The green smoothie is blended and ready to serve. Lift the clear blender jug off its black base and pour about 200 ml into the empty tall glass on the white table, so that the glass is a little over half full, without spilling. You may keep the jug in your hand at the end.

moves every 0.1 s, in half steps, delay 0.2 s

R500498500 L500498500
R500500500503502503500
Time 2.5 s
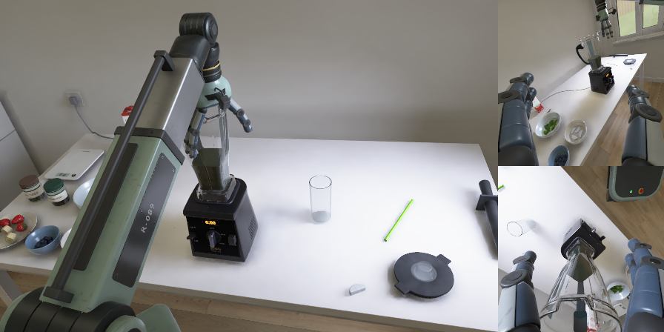C535 R468610438500600500415500448126t500425646i512574647m488574647e461559416 L314607406586507550544537419126t500575645i512426647m488426647e278604357

R500500497505508506500
R502502496512516511500
R502500493516524518500
R502498490520530522500
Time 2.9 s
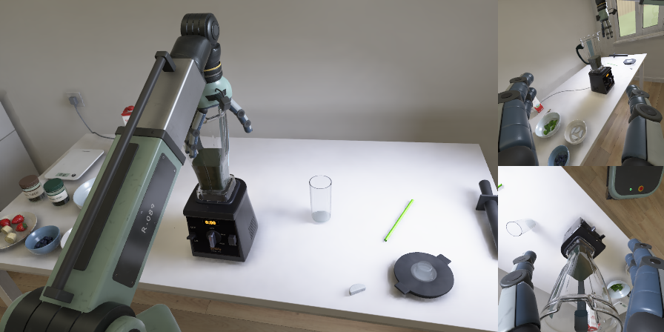C535 R468610438498600502414499449126t500425646i512574647m488574647e461559416 L314607406586507550544537418126t500575645i512426647m488426647e278604357

R504496489519534528500
R504492486518536529500
R505488485515538532500
R505482482513538533500
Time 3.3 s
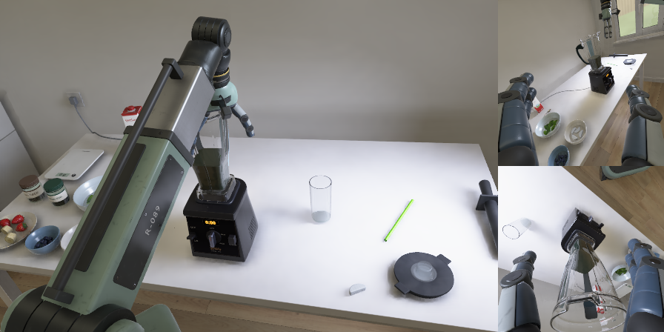C535 R468610437487598513407493463126t500425646i512574647m488574647e466560409 L314607406586507550544537419126t500575645i512426647m488426647e278604357

R504480480510538536500
R505476482508538536500
R505474485506538537500
R508474488503538537500
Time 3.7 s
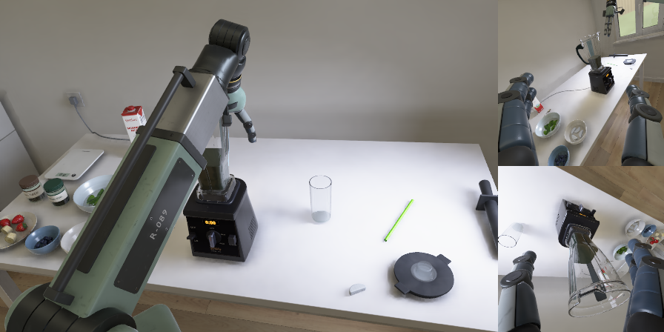C535 R469607434474594524404478482126t500425646i512574647m488574647e473561401 L314607406586507550544537419126t500575645i512426647m488426647e278604357

R508472491501536537500
R509474495498536537500
R510474499495536537500
R511476504492536536500
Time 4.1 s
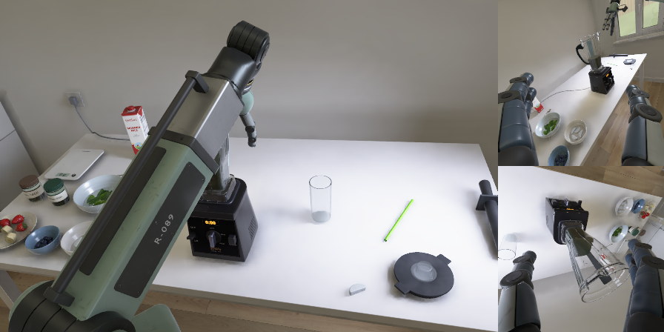C535 R470603433461587532409459501126t500425646i512574647m488574647e480562395 L314607406586507550544537419126t500575645i512426647m488426647e278604357

R511478509491536538500
R515480514488536537500
R516482518485534537500
R517484522482534537500
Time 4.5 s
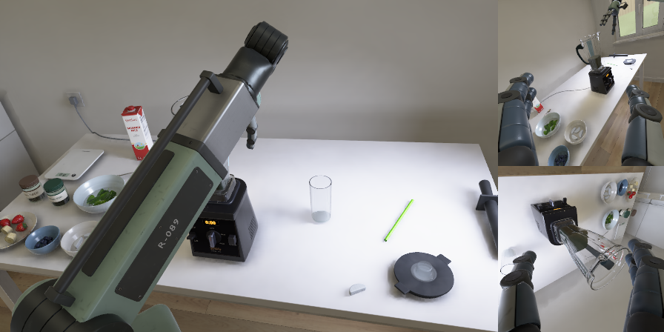C535 R471600434452579537421442520126t500425646i512574647m488574647e486562393 L314607406586507550544537419126t500575645i512426647m488426647e278604357

R517488525481532536500
R518492527478532535500
R519492528478530535500
R521494530475530535500
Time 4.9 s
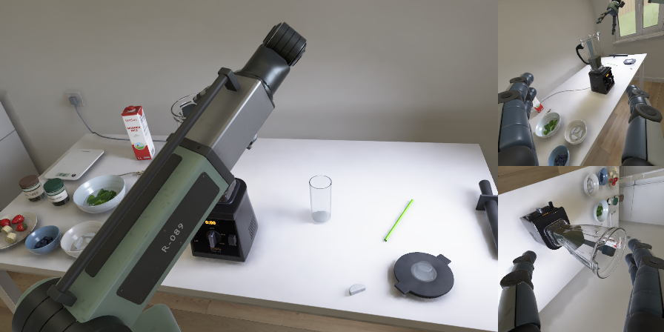C535 R474597437443573539439431539126t500425646i512574647m488574647e493563395 L314607406586507550544537419126t500575645i512426647m488426647e278604357

R519496531475530535500
R518498532474528534500
R518500532472528535500
R518502532471528534500
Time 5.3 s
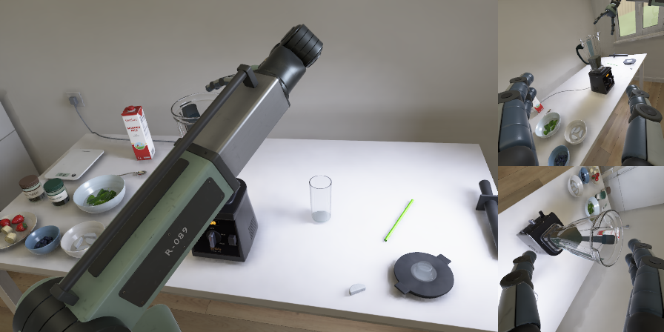C535 R477597442437566540460428557126t500425646i512574647m488574647e499565399 L314607406586507550544537419126t500575645i512426647m488426647e278604357

R518502532471526534500
R516504534469526535500
R513506533469524535500
R512508532468524533500
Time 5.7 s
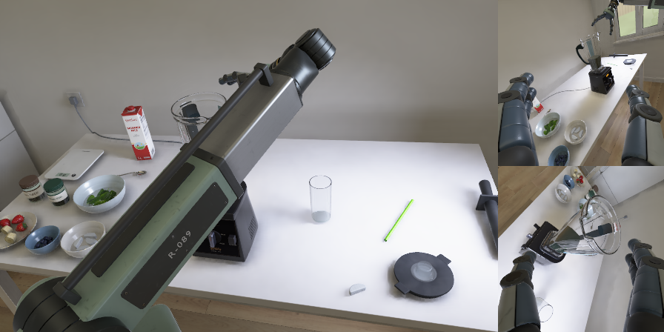C535 R480597447431560539483433572126t500425646i512574647m488574647e505568404 L314607406586507550544537419126t500575645i512426647m488426647e278604357

R510510529468522533500
R507512529465522533500
R504514529465520533500
R500518527464520535500
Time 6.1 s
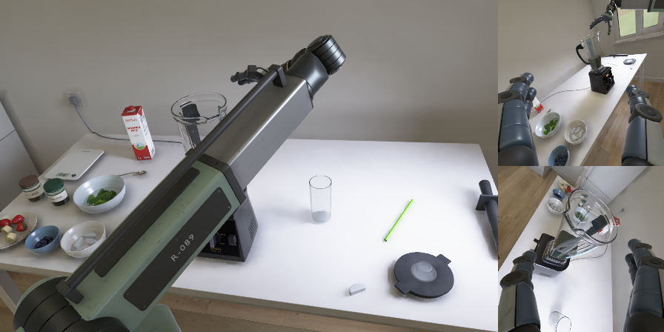C535 R482598452425554539504445584126t500425646i512574647m488574647e510572410 L314607406586507550544537419126t500575645i512426647m488426647e278604357

R497518524464518535500
R492520521464516535500
R489520518464514535500
R488522516464512532500
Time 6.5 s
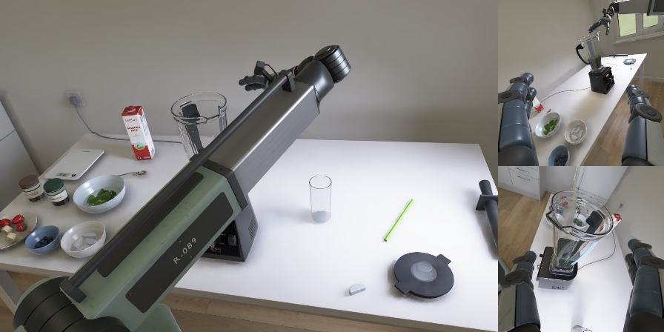C535 R482601456420547537522465591126t500425646i512574647m488574647e514577415 L314607406586507550544537419126t500575645i512426647m488426647e278604357

R485520513464510532500
R487518509469508528500
R488514508475506522500
R493508504484504515500
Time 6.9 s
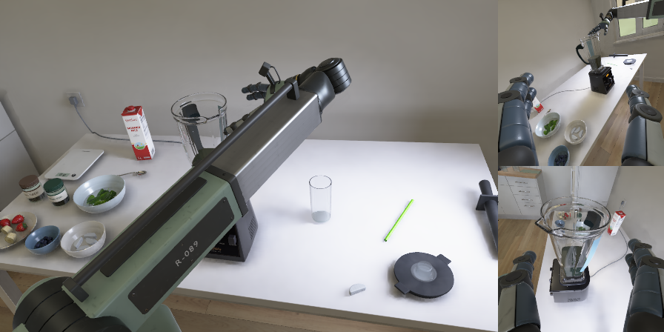C535 R480604458414539534532488594126t500425646i512574647m488574647e516584419 L314607406586507550544537419126t500575645i512426647m488426647e278604357

hold
R497500500496500504500
hold
hold
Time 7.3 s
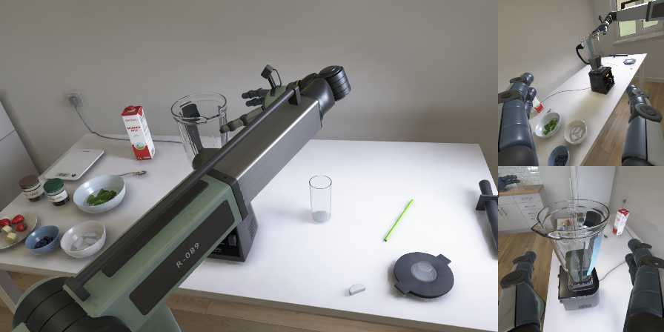C535 R479606459412535532534500594126t500425646i512574647m488574647e516588421 L314607406586507550544537419126t500575645i512426647m488426647e278604357

hold
hold
hold
R497496500
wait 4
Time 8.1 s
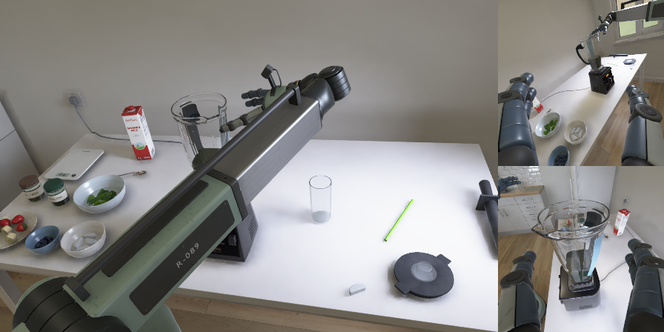C535 R479606459412534532534500594126t500425646i512574647m488574647e516588421 L314607406586507550544537419126t500575645i512426647m488426647e278604357

R499502499 L499504499
R499514499e500518497 L499516499e500518500
R499532499e500536497 L499534499e500534500
R499550499e499554499 L497552500e500554500
R499564501e499566499 L497566500e500566500
R499572501e500574500 L497574500e500572500
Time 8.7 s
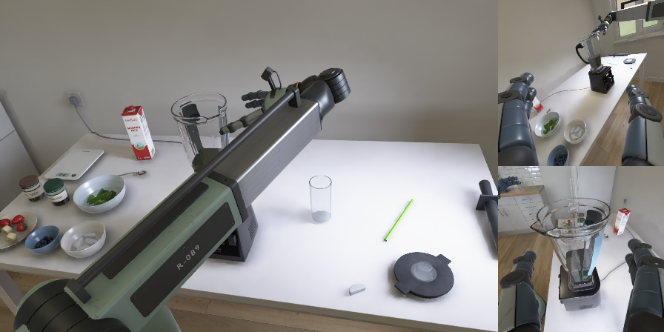C535 R478608459412534532534500594126t500425646i512574647m488574647e516590421 L314609406586507550544537419126t500575645i512426647m488426647e278606357

R499574501e500576500 L500574500e500574500
R499570499e499572499 L500570500e500570500
R499564499e500566497 L500564500e500566500
R499558499e500562497 L499560499e500560500
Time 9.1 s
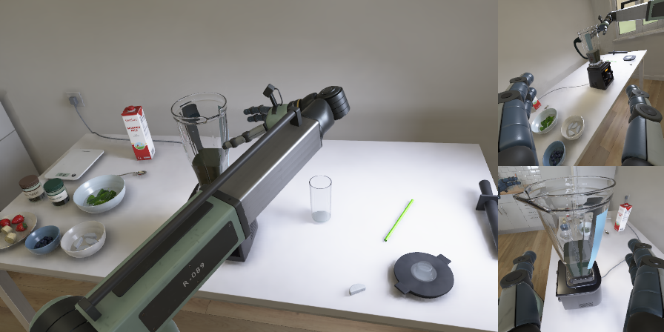C535 R478619459412534532534500594126t500425646i512574647m488574647e516601421 L314620406586507550544537418126t500575645i512426647m488426647e278617357

R499548499e499552499 L499548499e500552500
R499530499 L499532499
hold
hold
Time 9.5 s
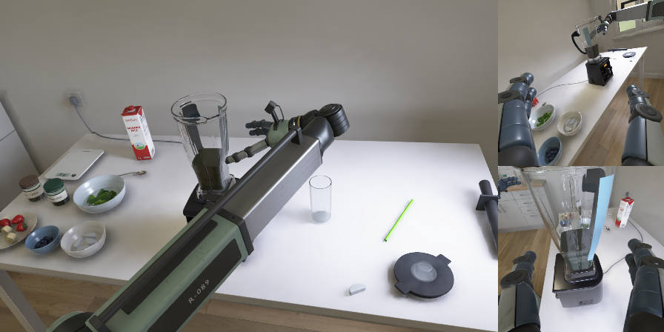C535 R478629459412534532534500594126t500425646i512574647m488574647e516611421 L314630406586507550544537418126t500575645i512426647m488426647e278627357

hold
R476512506500494500500t500502500i500498500m500498500
R451520514500488500500t500505500i500495500m500495500
R422530521500484500500
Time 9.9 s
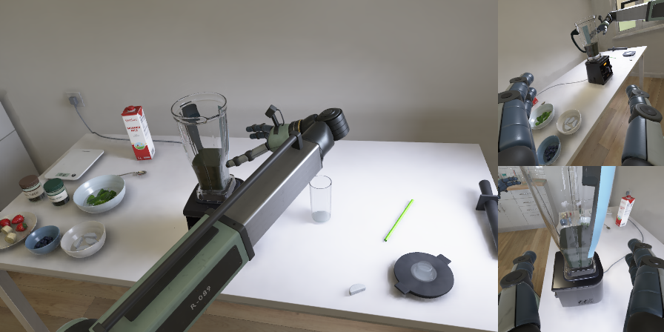C535 R478630459412534532534500594126t500425646i512574647m488574647e516613421 L314632406586507550544537419126t500575645i512426647m488426647e278629357

R409536524500482500500t500504500i500496500m500496500
R405536522500486500500t500504500i500496500m500496500
R411534520500490500500i500496500m500496500
R428526515t500503500i500496500m500496500
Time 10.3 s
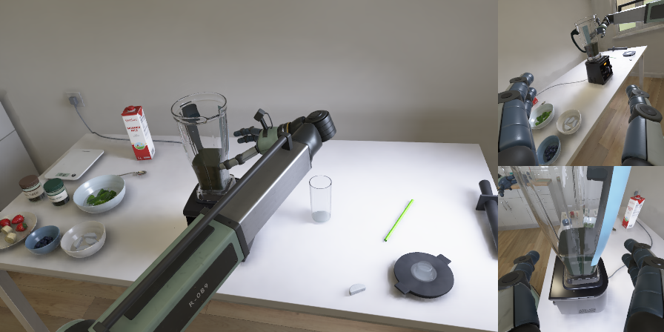C535 R469634461410534526527500596120t500430646i512568647m488568647e509616426 L314632406586507550544537419126t500575645i512426647m488426647e278629357

R448518511t500503500i500496500m500496500
Ri500496500m500496500
R486504502t500503500i500496500m500496500
R493500501t500503500i500496500m500496500
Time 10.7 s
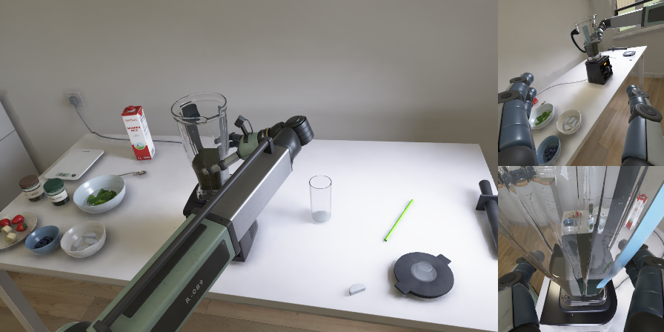C535 R457639464409534522523500597110t500435646i512563647m488563647e499620430 L314632406586507550544537418126t500575645i512426647m488426647e278629357

Rt500503500i500496500m500496500
Rt500503500i500496500m500496500
Rt500503500i500496500m500496500
Rt500503500i500496500m500496500
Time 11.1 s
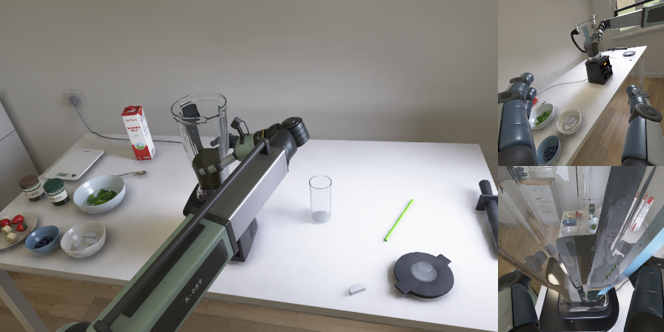C535 R455640465409534522523500597102t500439646i512558647m488558647e498621430 L314632406586507550544537419126t500575645i512426647m488426647e278629357

Rt500503500i500496500m500496500
Rt500504500i500496500m500496500
Ri500501500m500496500
Rt500504500m500496500
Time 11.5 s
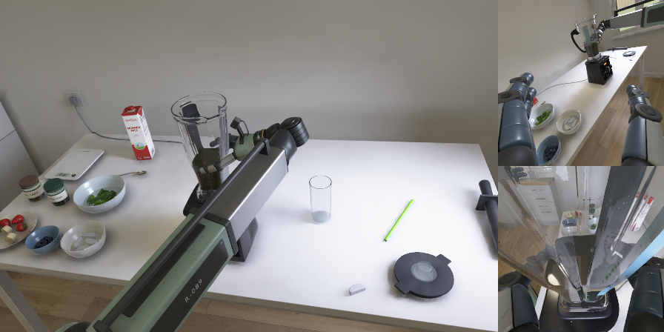C535 R455640465409534522523500597094t500442646i512554647m488553647e498621430 L314632406586507550544537419126t500575645i512426647m488426647e278629357

Rt500504500m500496500
Rt500501500m500501500
Rt500508500i500493500m500494500
Rt500518499i500485500m500486499
Rt500526498i500480500m500479499
hold
Rt500526497i500478499m500478498
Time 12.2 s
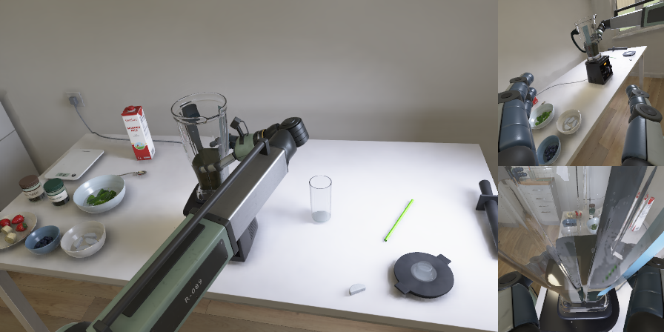C535 R455640465409534522523500597085t500448646i512553647m488549647e498621430 L314632406586507550544537419126t500575645i512426647m488426647e278629357

hold
Rt500525498
R500496500
R500492500
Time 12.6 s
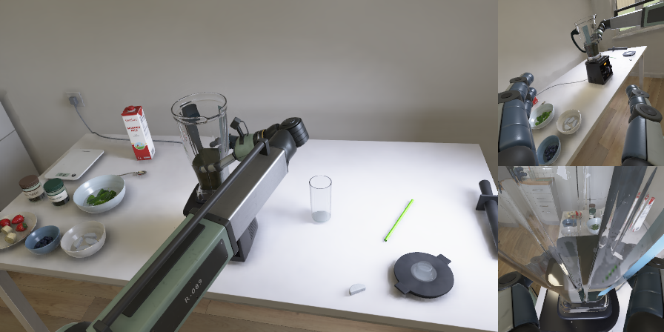C535 R455640465409534522523500597084t500449645i512553647m488548647e498621430 L314632406586507550544537419126t500575645i512426647m488426647e278629357

R500484500
R500468500
R500452497
R500440497
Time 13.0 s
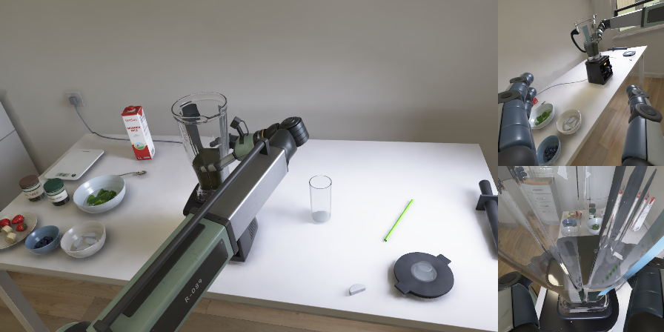C535 R455640465409534522523500597084t500449645i512553647m488548647e498621430 L314632406586507550544537418126t500575645i512426647m488426647e278629357

R500440497
R500454497 L499498499
R500468497
hold
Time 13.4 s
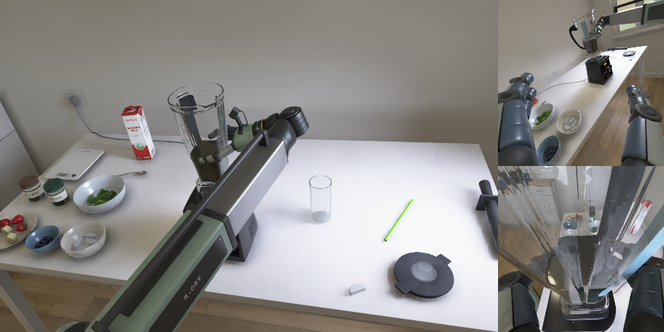C535 R455632465409535521523501597084t500449645i512553647m488548647e498615430 L314632406586507550544537418126t500575645i512426647m488426647e278629357

hold
hold
hold
R500492497503500500500
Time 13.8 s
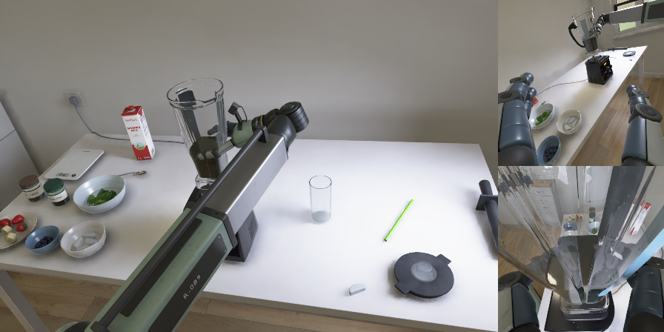C535 R455630465409535521523501597084t500449645i512553647m488548647e498612430 L314632407586507550544537418126t500575645i512426647m488426647e278629357

hold
R507490496504506502500
R519490497504512502500
R534486494504522502500
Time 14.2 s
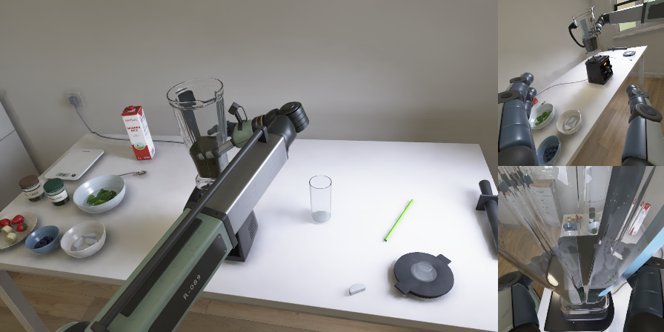C535 R455630465409534522523500597084t500449645i512553647m488548647e498612430 L314632407586507550544537418126t500575645i512426647m488426647e278629357

R547484493504530502500
R561482491507540502500
R570482492507548502500
R577484491507552502500
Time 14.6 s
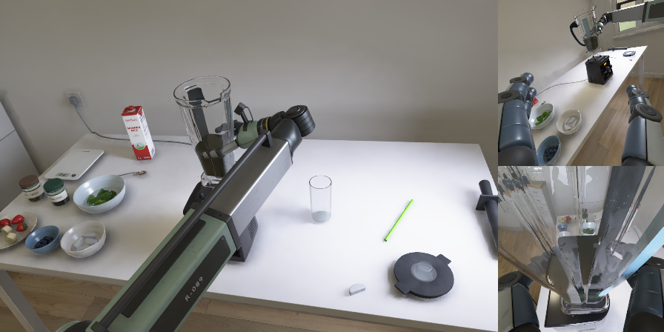C535 R461629465412533533534499594084t500449645i512553647m488548647e500612425 L314632407586507550544537418126t500575645i512426647m488426647e278629357

R580484491507554502500
R581484490508554501500
R583486491508554501500
R583490491508554501500
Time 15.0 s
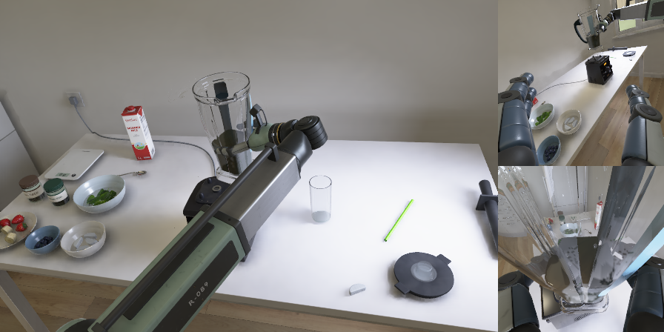C535 R473628464424531557559496581084t500449645i512553647m488548647e503612412 L314632407586507550544537418126t500575645i512426647m488426647e278629357

R581492492508552501500
R581496492509554498500
R581500492509554498500
R583504491507554496500
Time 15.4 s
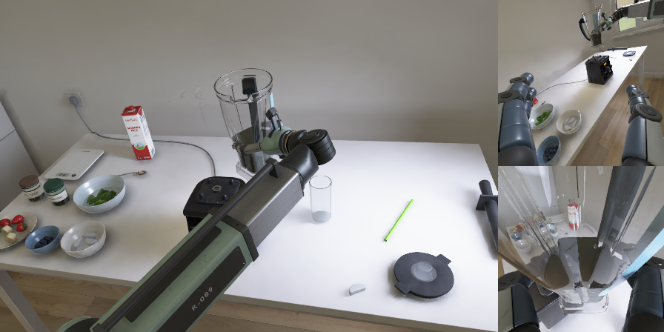C535 R487627464443528577579494561084t500449645i512553647m488548647e504613400 L314632407586507550544537418126t500575645i512426647m488426647e278629357

R581506492507554496500
R581508492507554496500
R580512494507554493500
R581514492507554493500
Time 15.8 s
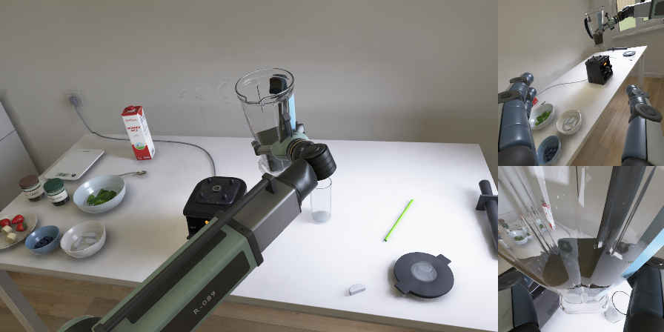C535 R500628464468526591593491535084t500449645i512553647m488548647e502616391 L314632406586507550544537418126t500575645i512426647m488426647e278629357

R581516492506552492500
R583518494506552492500
R583520494506552489500
R582524497506554489500
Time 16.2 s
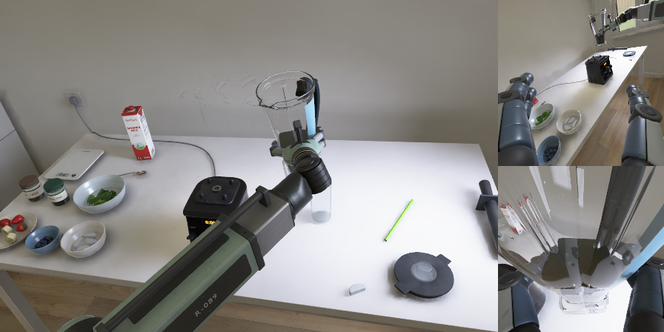C535 R514632463496523597599487507084t500449645i512553647m488548647e499620387 L314632406586507550544537418126t500575645i512426647m488426647e278629357

R581526495507554486500
R582530497505554485500
R582534497505552482500
R582538497505550482500
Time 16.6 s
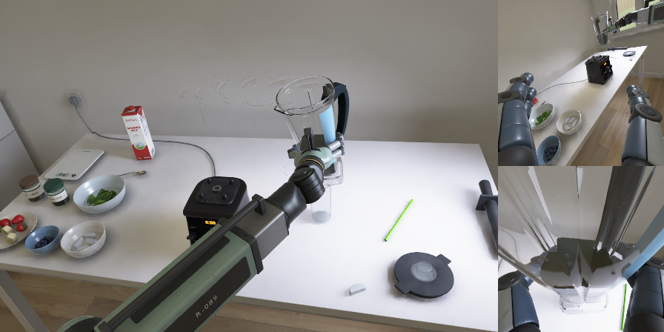C535 R528637463525519595596482479084t500449645i512553647m488548647e496625387 L314632406586507550544537418126t500575645i512426647m488426647e278629357

R584542498506550479500
R582548499506550476500
R582550499504548475500
R579554499503546473500
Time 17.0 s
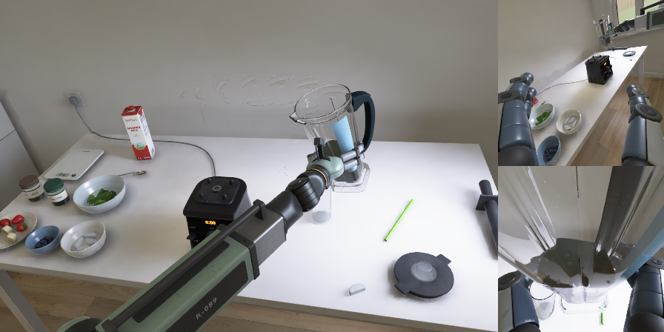C535 R542643463551513585585475453084t500449645i512553647m488548647e494633391 L314632406586507550544537418126t500575645i512426647m488426647e278629357

R575556500502542472500
R572558503500540470500
R569558503502538469500
R569560503501536467500
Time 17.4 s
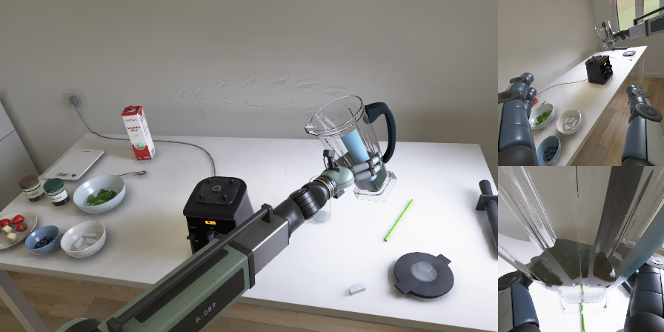C535 R556653463572504570566466434084t500449645i512552647m488548647e496645399 L314632406586507550544537418126t500575645i512426647m488426647e278629357

R566560503499532466500
R564560503499530463500
R559558501498528462500
R551554503497526460500
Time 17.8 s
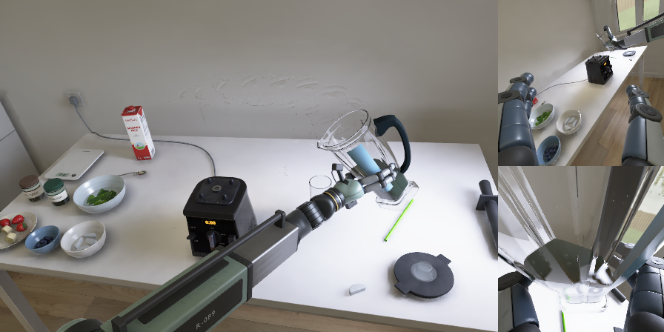C535 R567663463583490555546456423084t500448645i512552647m488548646e500660409 L314632407586507550544537418126t500575645i512426647m488426647e278629357

R542546505494522460500
R524530506494516463500t500527498i500480499
R507514505492510467500
R494500502493506474500
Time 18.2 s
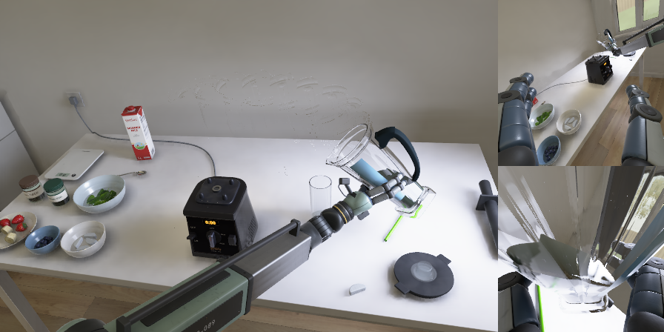C535 R576672464586474544525447419084t500448645i512552647m488548646e507677417 L314632407586507550544537418126t500575645i512426647m488426647e278629357

R489492502494502481500
R490490501497500487500
hold
R497490500
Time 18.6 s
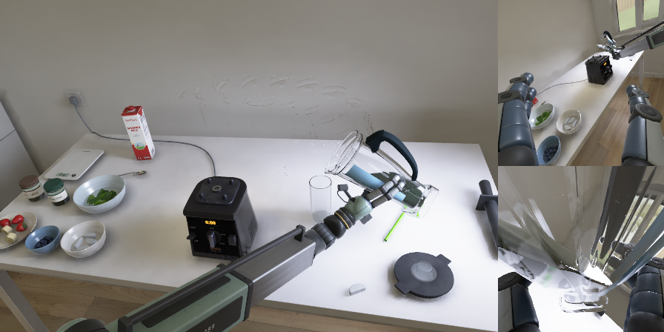C535 R575674464583463542515441421084t500448645i512552646m488548646e510686420 L314632406586507550544537418126t500575645i512426647m488426647e278629357

hold
hold
hold
hold
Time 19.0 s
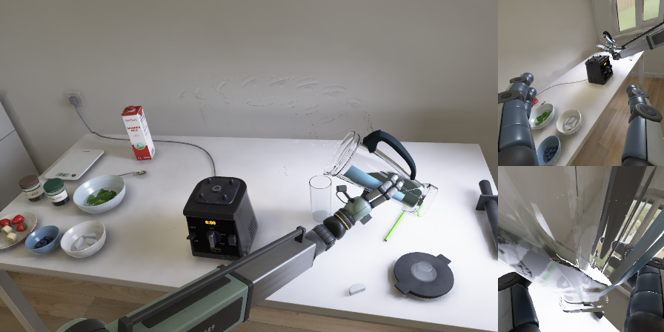C535 R575674464582462543513440421084t500448645i512552646m488548646e510687420 L314632407586507550544537418126t500575645i512426647m488426647e278629357

R499488499
hold
hold
hold
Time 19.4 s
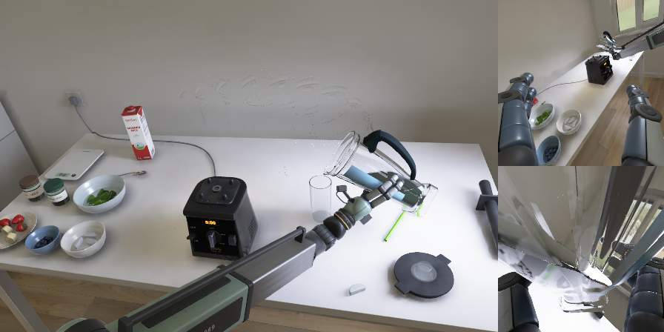C535 R575673464582462543513440421084t500448645i512552646m488547646e510687420 L314632407586507550544537418126t500575645i512426647m488426647e278629357

hold
hold
hold
hold
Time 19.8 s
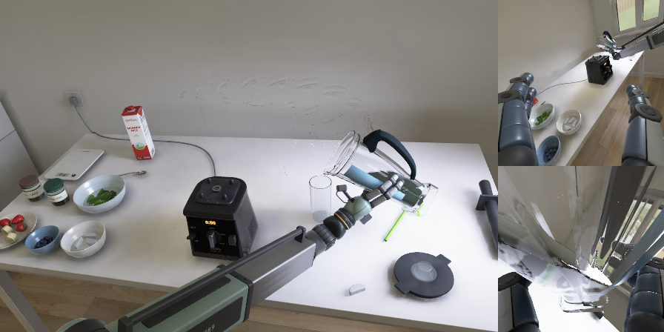C535 R575673464582462543513440421084t500448645i512552646m488547646e510687420 L314632407586507550544537418126t500575645i512426647m488426647e278629357

hold
R497488500499502496500
R494486500496504490500
R493482501494508484500
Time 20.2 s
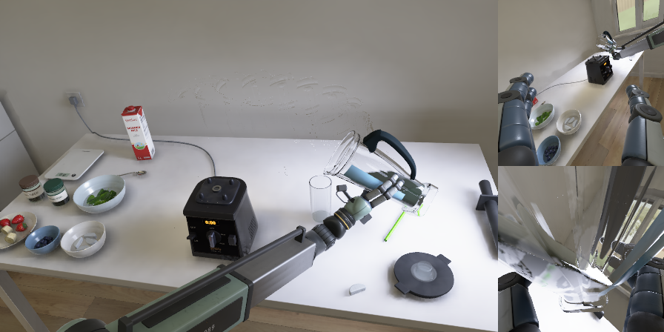C535 R575673464582462543513440421084t500448645i512552646m488547646e510687420 L314632407586507550544537418126t500575645i512426647m488426647e278629357

R490480501493508483500
R490478501493508480500
R491478502494506481500
R494478500494504484500
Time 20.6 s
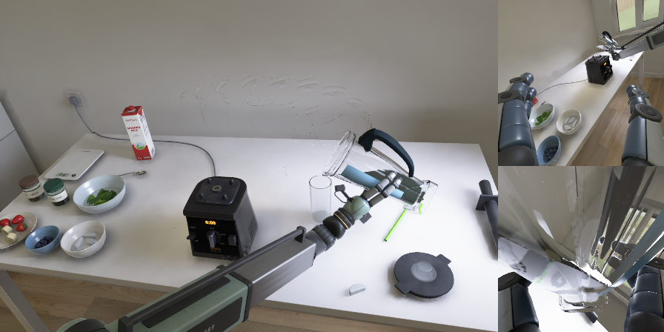C535 R574672465580457541506437423084t500448645i512552646m488547646e510688421 L314632407586507550544537418126t500575645i512426647m488426647e278629357

R497478500495502486500
R499478499496500490500
R497478500498500491500
R497478500498500491500
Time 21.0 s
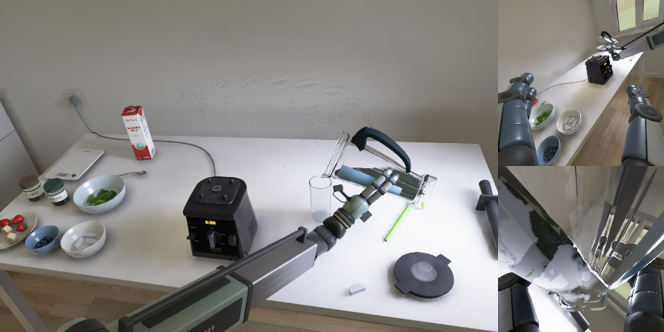C535 R573670465577451541498434425084t500448645i512551646m488547646e511689422 L314632407586507550544537418126t500575645i512426647m488426647e278629357

R497478500499500493500
R497478500499500493500
R497480500498500494500
R497480500498500494500
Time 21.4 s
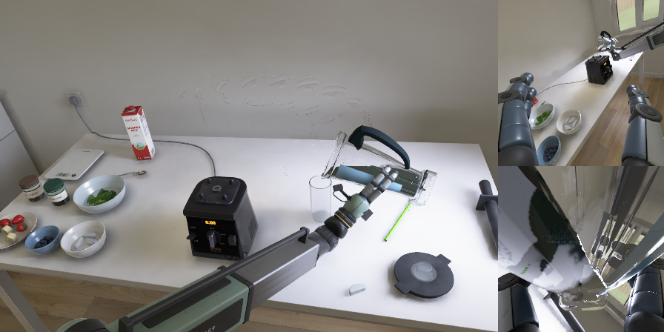C535 R573668465575448542495433426084t500448645i512551646m488547646e512689421 L314632407586507550544537418126t500575645i512426647m488426647e278629357

R499482499
R499482499499500496500
R499484499
R499484499500500497500
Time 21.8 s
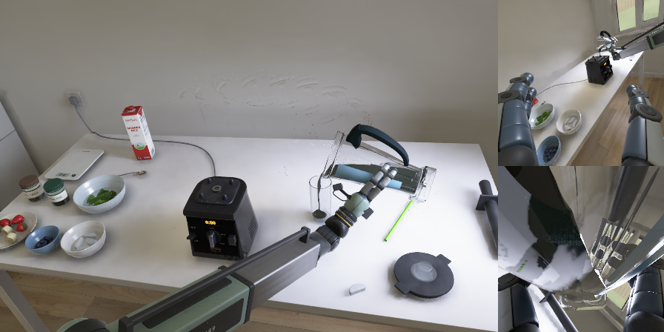C535 R572666465573446543493432427084t500448645i512551646m488547646e513689421 L314632407586507550544537418126t500575645i512426647m488426647e278629357

hold
hold
hold
R497490500
